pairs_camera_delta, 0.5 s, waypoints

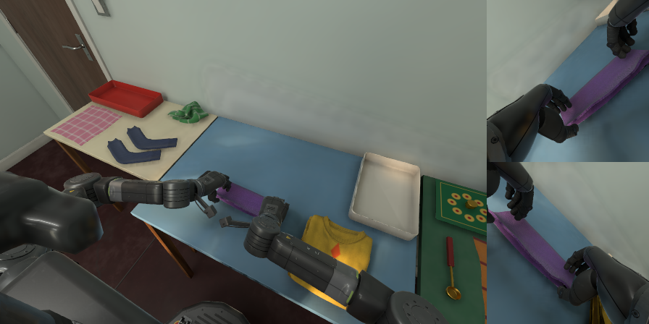R 85 176 749, 15 49 86, 27 -85 45, 37, tips 15 21 124, 21 73 125, 4 73 125, -13 73 121, -28 75 109. L -77 112 818, 15 50 86, -60 73 -32, 36, tips 16 -22 125, 21 -72 125, 4 -72 125, -12 -73 122, -27 -75 109. Base. Camera 725, -5 -67 -74

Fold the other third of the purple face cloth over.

R: position x=+2 y=-50 z=-38 rotation rx=-12.2 ry=-6.3 rz=+0.8 grip=+1 thumb thumb_x=+0 thumb_y=+0 thumb_z=+0 index index_x=+0 index_y=+1 index_z=+1 middle middle_x=+0 middle_y=+0 middle_z=+0 ring ring_x=+0 ring_y=+0 ring_z=+0 little little_x=+0 little_y=+0 little_z=+0 | L: position x=+0 y=-51 z=-38 rotation rx=-11.9 ry=-3.5 rz=+3.8 grip=-1 thumb thumb_x=+0 thumb_y=+0 thumb_z=+0 index index_x=+0 index_y=-1 index_z=+0 middle middle_x=+0 middle_y=-1 middle_z=+0 ring ring_x=+0 ring_y=+0 ring_z=+0 little little_x=-1 little_y=+0 little_z=+0 | base forward=+0 left=+0 turn_left=+0.0
